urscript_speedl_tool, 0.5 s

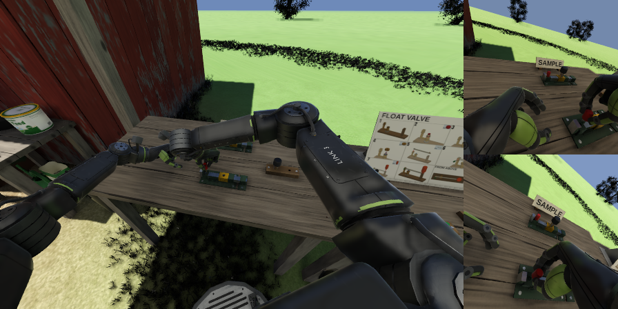R -105 462 428, -5 100 0, 49 2 87, 10, tips 15 32 124, 24 57 125, 6 56 125, -10 43 56, -22 42 51. L -214 480 467, 76 64 -15, -20 1 -98, 34, tips 15 -22 124, 24 -72 126, 6 -72 126, -10 -41 66, -21 -40 60. Base. Head -18 43. Camera 536, 0 68 73, 100 0 0

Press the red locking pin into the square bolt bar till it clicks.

speedl(in_tool([0.001, -0.001, 0.030, 0.00, 0.00, 0.00]), a=5) # right
rq_move(255) # right
set_thumb([0.000, 0.000, 0.000]) # right
set_index([0.000, 0.000, 0.000]) # right
set_middle([0.000, 0.000, 0.000]) # right
set_ring([0.000, 0.000, 0.000]) # right
set_little([0.000, 0.000, 0.000]) # right
speedl(in_tool([0.000, 0.000, 0.000, 0.00, 0.00, 0.00]), a=5) # left
rq_move(164) # left
set_thumb([0.000, 0.000, 0.000]) # left
set_index([0.000, 0.000, 0.000]) # left
set_middle([0.000, 0.000, 0.000]) # left
set_ring([0.000, 0.000, 0.000]) # left
set_little([0.000, 0.000, 0.000]) # left
set_base([0.000, 0.000, 0.000])
set_head([0.00, 0.00])
